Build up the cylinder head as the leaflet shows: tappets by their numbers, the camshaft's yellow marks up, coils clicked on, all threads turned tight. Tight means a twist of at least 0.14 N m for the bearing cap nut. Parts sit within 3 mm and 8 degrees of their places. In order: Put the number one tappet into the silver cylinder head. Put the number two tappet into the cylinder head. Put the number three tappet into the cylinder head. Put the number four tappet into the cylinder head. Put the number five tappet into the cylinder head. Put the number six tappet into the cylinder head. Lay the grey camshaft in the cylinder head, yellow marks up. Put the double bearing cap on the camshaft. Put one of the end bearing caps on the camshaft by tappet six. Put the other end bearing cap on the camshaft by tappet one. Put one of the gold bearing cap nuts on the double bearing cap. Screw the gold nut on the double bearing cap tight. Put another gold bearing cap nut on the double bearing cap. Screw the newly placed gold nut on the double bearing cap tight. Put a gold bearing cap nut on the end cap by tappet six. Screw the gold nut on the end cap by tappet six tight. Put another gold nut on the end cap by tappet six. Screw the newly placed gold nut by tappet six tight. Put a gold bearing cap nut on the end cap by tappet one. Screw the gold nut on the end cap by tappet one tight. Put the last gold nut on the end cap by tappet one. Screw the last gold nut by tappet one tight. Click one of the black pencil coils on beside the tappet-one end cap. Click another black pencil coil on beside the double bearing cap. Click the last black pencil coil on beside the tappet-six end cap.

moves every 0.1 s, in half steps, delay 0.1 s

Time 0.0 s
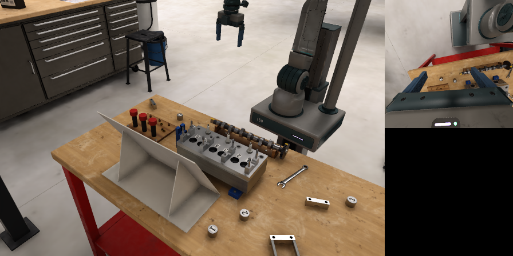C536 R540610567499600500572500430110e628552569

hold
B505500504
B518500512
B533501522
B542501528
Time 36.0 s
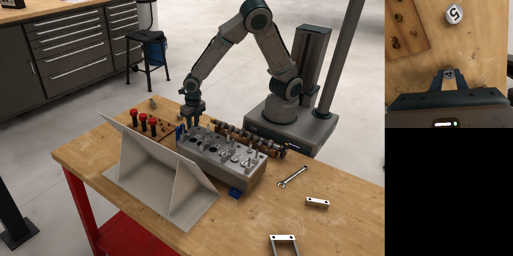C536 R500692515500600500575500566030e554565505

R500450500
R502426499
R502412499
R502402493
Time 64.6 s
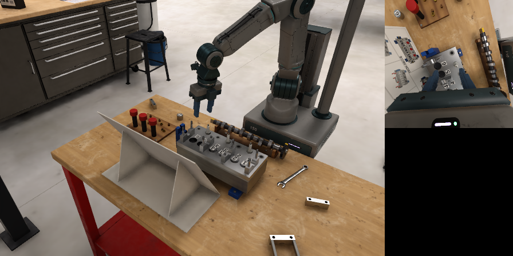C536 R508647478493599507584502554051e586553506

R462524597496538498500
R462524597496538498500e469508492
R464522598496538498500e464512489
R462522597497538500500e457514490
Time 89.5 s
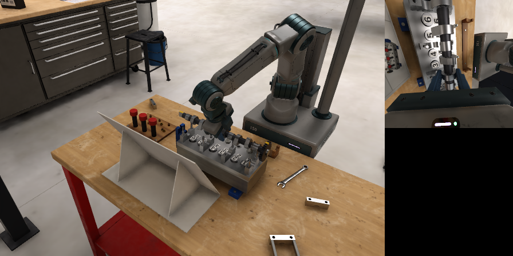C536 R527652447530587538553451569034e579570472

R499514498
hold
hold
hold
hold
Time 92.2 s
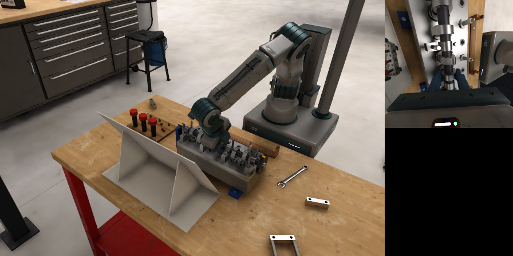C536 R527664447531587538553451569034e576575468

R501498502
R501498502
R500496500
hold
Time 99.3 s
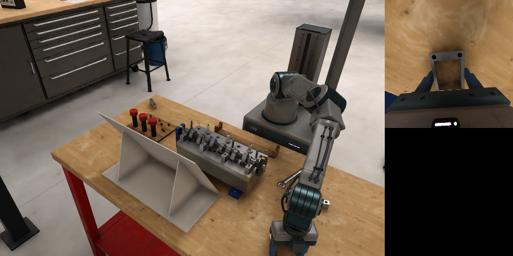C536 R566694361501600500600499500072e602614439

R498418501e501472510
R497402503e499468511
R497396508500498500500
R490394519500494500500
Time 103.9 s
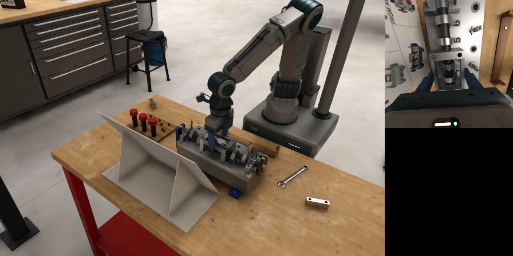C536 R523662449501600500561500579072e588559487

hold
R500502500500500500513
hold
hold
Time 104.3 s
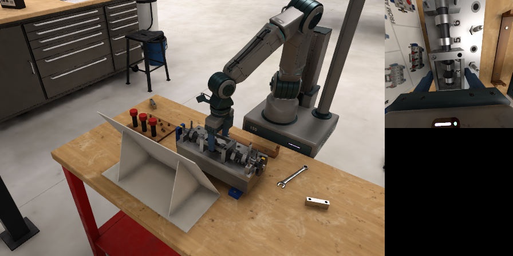C536 R523662449501600499561500579077e588559488

hold
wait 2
R497470503
R492438509500504500500
R482424531500516500500e510482536
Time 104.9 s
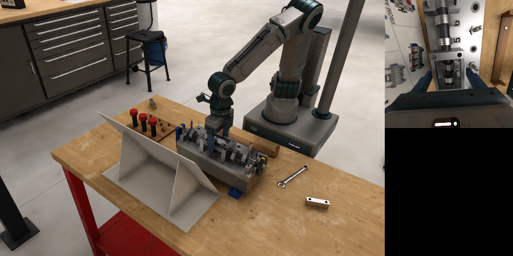C536 R522660449501600499561500579085e588559489

R470430550500526500508
R457458572500534500500
R446486587500540500500
R443506593500544500500
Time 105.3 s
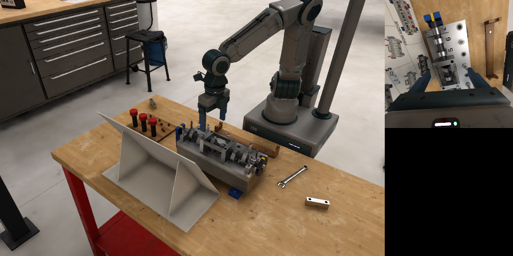C536 R516646460500600499574500567093e589555497

R443516593501546502500e474508491
R444520591501544502500e470512484
R444520591500544500500e461514483
R444520594500544500500
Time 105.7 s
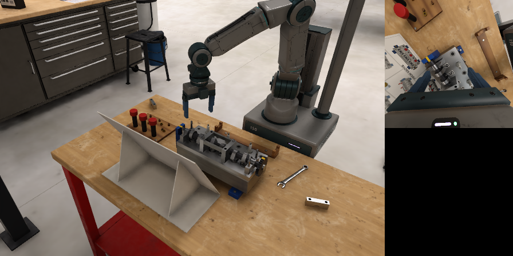C536 R504649480500600499592501539093e583556496

R443520593500544500500
R444520591501544502500
R444520591501544502500e440528486
R444520591500544500500e434532489
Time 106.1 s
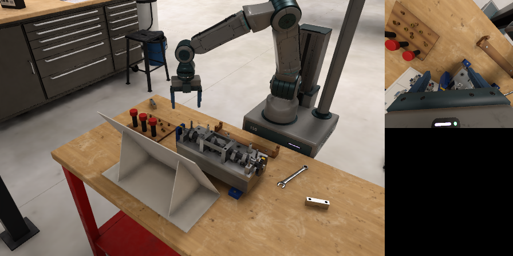C536 R493653497500600499599500510093e572560494

R444520591500544500500e428536497
R443520593501544502500e426538504
R444520591501544502500e426540509
R443520590500544500500e422544517
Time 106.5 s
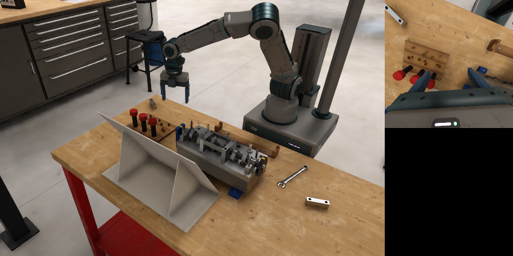C536 R479658520500600499596500473093e557568493

R443520590500544500500e423546525
R444522591501544502500e426550530
R444522591501544502500e427552538
R444520591500544500500e428556545
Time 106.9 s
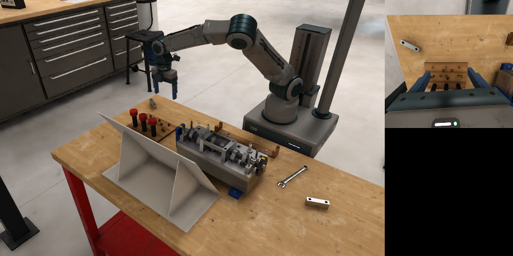C536 R467663540500600499582500442093e540578498

R443522593498544501500e431558552
R443526590501544502500
R446530584501542502500
R459546568501532502500
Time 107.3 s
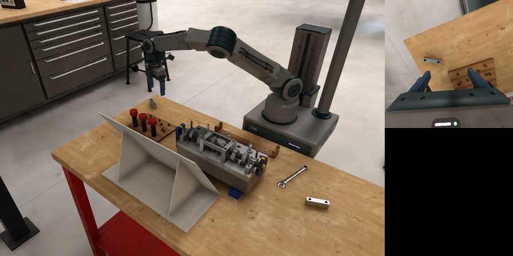C536 R456667558500600499561499421093e524591509

R471560549500522503500
R483558526500514503500
R492548509
R498526501500500500500
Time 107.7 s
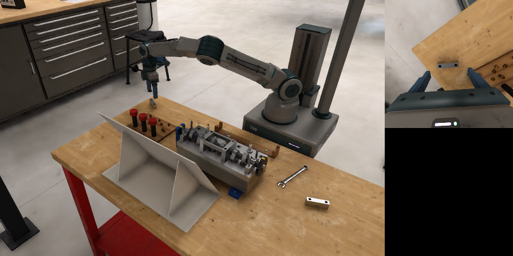C536 R447679571500600499541500409093e516602519

R500508500
hold
hold
hold
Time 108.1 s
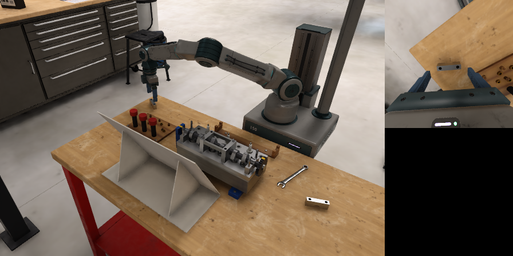C536 R447682572500600499541499409093e515604519

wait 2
R500518500e495514494
R500536500
R500542500
R502538499
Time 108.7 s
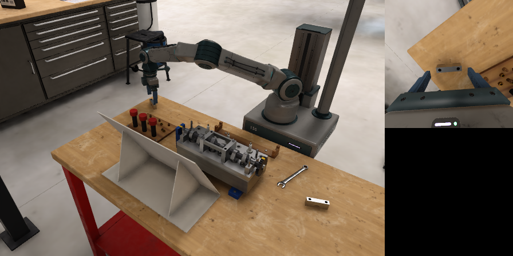C536 R447686572500600499541500409093e514606518

R502532499
R500524500
R500512500
hold
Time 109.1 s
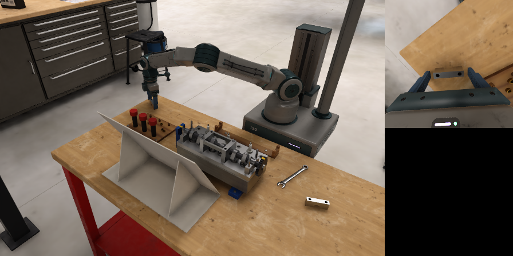C536 R447693571500600499541499409093e513609519

hold
R500500500500500500460
R500500500500500500460
R500500500500500500460
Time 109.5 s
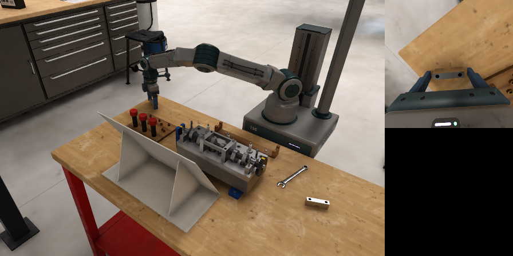C536 R447694571500600499541499409075e513609519

R500500500500500500490
R501500502500500500490
R501500502500500500490
R500500500
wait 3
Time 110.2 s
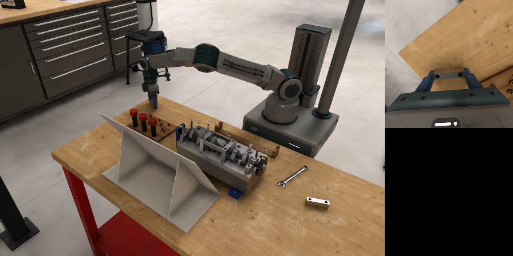C536 R447694572500600499541499409071e513609519

hold
R503470495500498500500
R507440486500492500500
R517424464500478500500e528450468
R528428441500466500500
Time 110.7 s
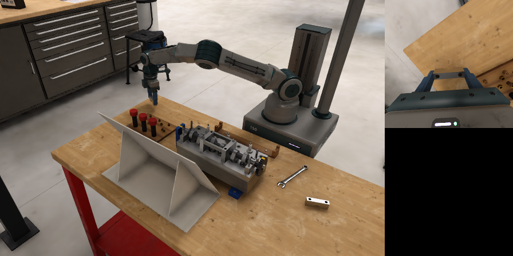C536 R448688570499600499544500410071e515605518

R537440420500456500500
R544454411502448499500
R546462407500444497500e559442443
R545462405500444497500e562446449
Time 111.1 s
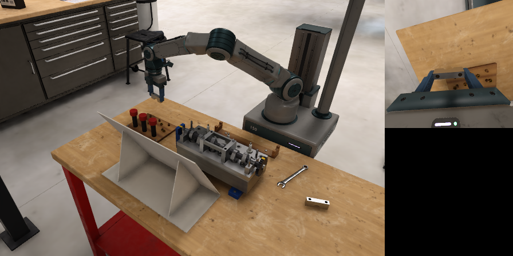C536 R456674552499600500574500432071e525591506

R543462407499446498500e564446457
R543464407500446500500e568448465
R545464405500444500500e568450472
R545462405499444498500e568454478
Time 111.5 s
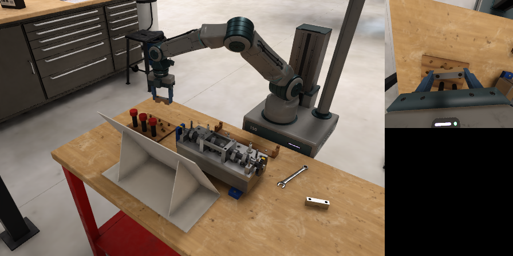C536 R466666531499600500595500468071e539579496

R543462407499446498500
R543464407502446499500
R545464405502444499500
R545464405499444498500
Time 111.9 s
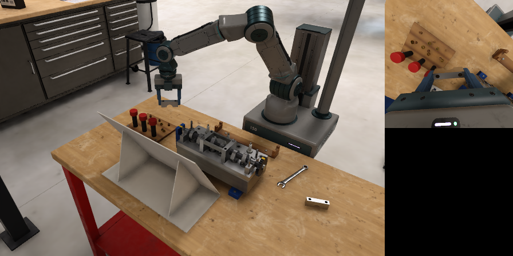C536 R476658510500600500599500510071e555569493

R543464407499446498500e557472498
R543464407500446500500e553476496
R545464405500446500500e548478500
R544466408499446498500e542482506
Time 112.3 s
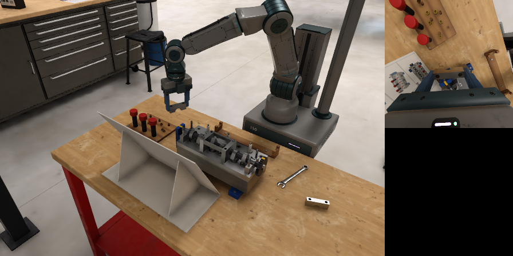C536 R484651492500600500589500545071e567563492

R540472415499450498500e532488504
R535484424500456500500e526492499
R525506449500470500500
R513526475500486500500
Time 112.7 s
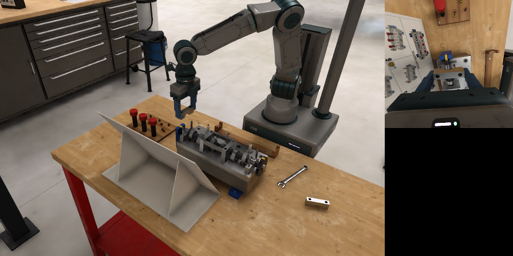C536 R494645472500600500564500577071e575560493

R503522492499494498500
hold
hold
R500500500
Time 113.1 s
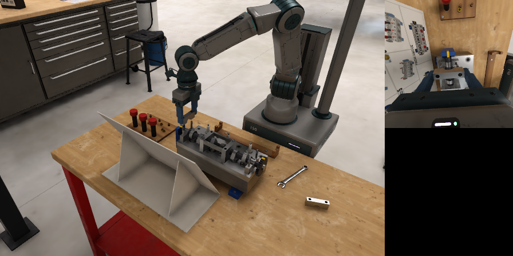C536 R495649471501600500560500580071e575560492

hold
hold
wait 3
R500510500
R501518502
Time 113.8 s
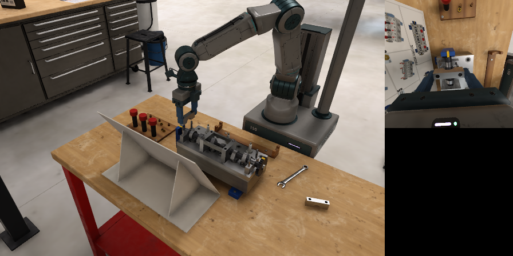C536 R495649471501600500560500580071e575560491

R501520502
R500518500
R500518500
R500518500
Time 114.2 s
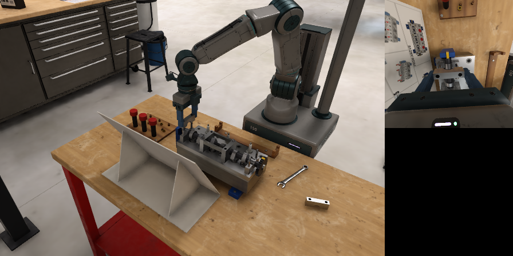C536 R495653471501600499560500580071e574561491

R500520500
R500520500
R498520501
R498520501
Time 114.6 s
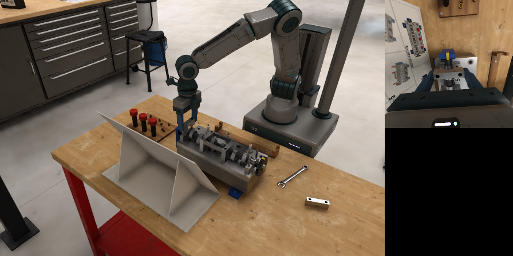C536 R495657470501600500560500580071e572562489

R500518500
R502516499
R500510500
hold
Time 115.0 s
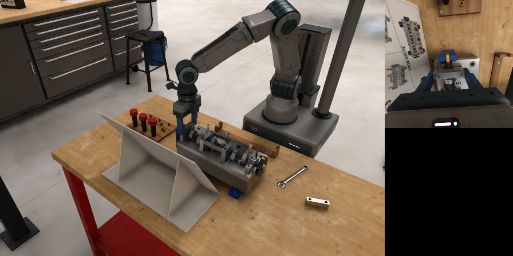C536 R495661471501600499560500580071e571563488

hold
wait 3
R501502502
hold
hold
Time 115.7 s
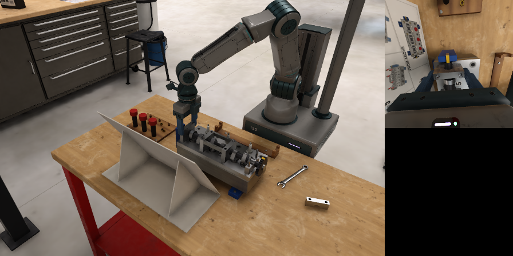C536 R495662471500600499560501580071e571563488

hold
R502502499500500500513
hold
hold
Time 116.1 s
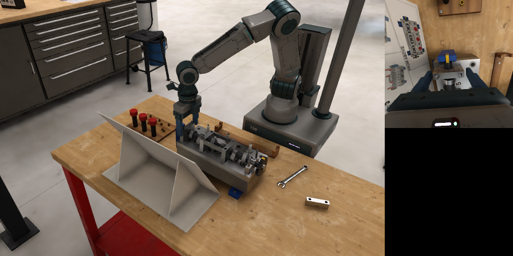C536 R495662471500600499560501580084e571563488

hold
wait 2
R502470499500502500500e514494501
R509440495500504500500
R531424484500508500500
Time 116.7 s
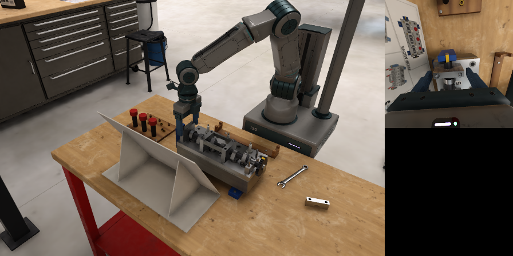C536 R495660470500600499561501579084e572563488

R550424472500514500500
R571446459502522499500
R587474451502526499508
R593496445500528500500
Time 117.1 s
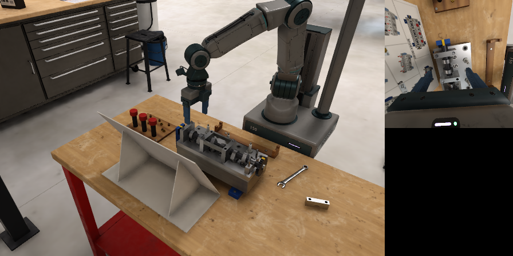C536 R505645465500600499569500572084e583557495

R594506447500528500500
R594508447500528500500e543492513
R594510444500530500500
R596510445502530499500
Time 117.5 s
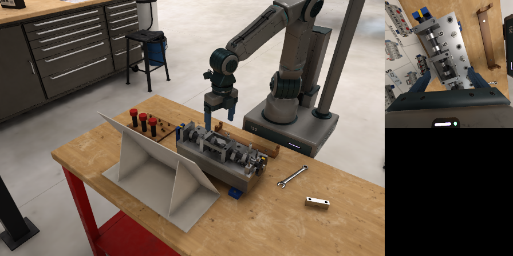C536 R523645455500600500581500559092e593553500

R594510447500528497500
R594510447499528498500
R594510447500528500500
R594508447500528500500
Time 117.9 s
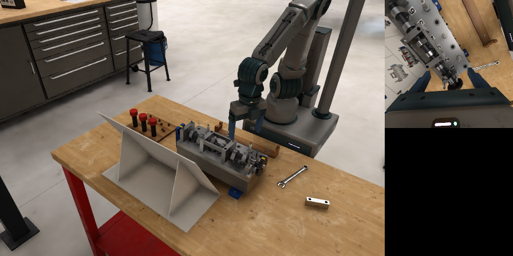C536 R547647441500600500593500537092e600552501

R596508445499528498500
R596510445499530498500e537508481
R594510447500530500500e541512474
R594510444500528500500e540512473
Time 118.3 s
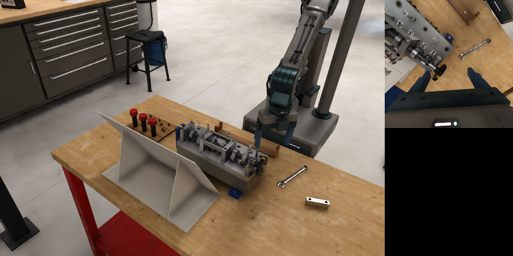C536 R567649429500600500599500516092e606553499

R593510445499528498500e542514472
R593518448499528498500
R591528449500526500500
R581546453500524500500
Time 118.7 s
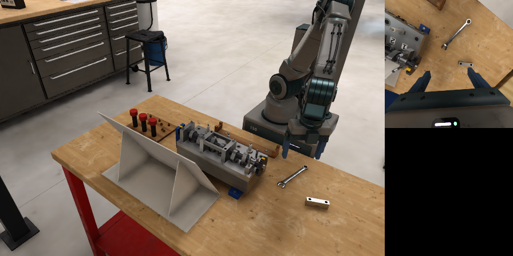C536 R585651419500600500600500497092e616557492

R569566461499522498500
R549582471499516498500
R531590481500508500500e532540451
R516584491500504500500e524536458
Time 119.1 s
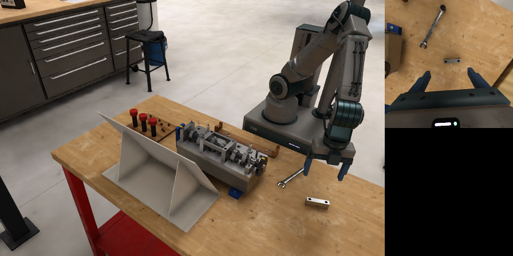C536 R603666409500600500598500478092e625564482

R506570498e514526467
R498548501e504518478
R498532501
R500516500
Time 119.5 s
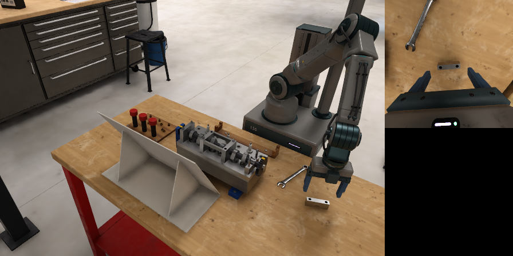C536 R605681408500600501597500476092e629571475

hold
hold
hold
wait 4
R500516500
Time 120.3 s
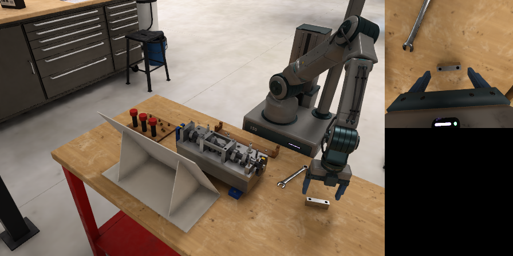C536 R605683408500600500597500476092e629571474

R500534500
R500542500
R500538500
R500530503
